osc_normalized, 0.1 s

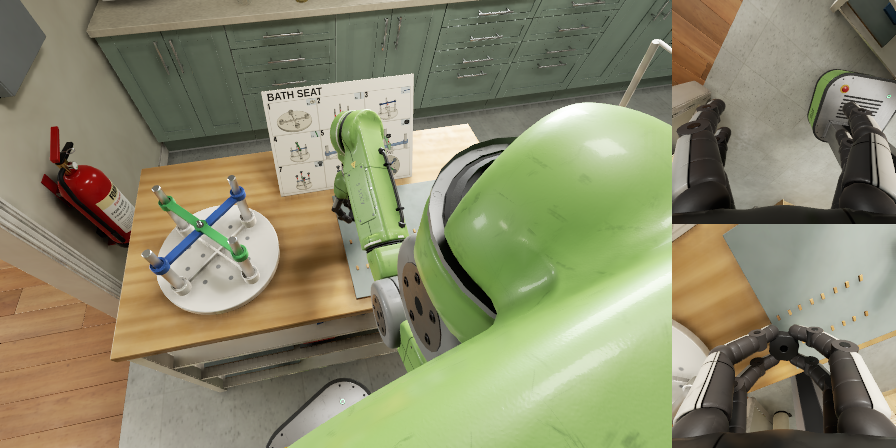R 394 -369 980, -3 -3 -100, -80 -60 4, 10, tips 19 -13 145, 18 13 145, -18 13 145, -18 -13 145. L 174 460 736, 0 0 -100, 14 -99 0, 126, tips 18 74 147, 18 -74 147, -18 -74 147, -18 74 147. Base. Head -40 57. Camera 85 -45 1630, 41 -35 -84, -64 -76 0

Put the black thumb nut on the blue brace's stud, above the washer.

[0.084, 0.127, 0.057, 0.029, -0.007, 0.042, 1.00, 0.000, 0.000, 0.000, 0.000, 0.000, 0.000, 0.000, 0.000, 0.000, 0.000, 0.000, 0.000, 0.000, 0.000, 0.000, 0.000, 0.000, 0.000, -1.00, 0.000, 0.000, 0.000, 0.000, 0.000, 0.000, 0.000, 0.000, 0.000, 0.000, 0.000, 0.000, 0.000, 0.000, 0.000, 0.000, 0.000]
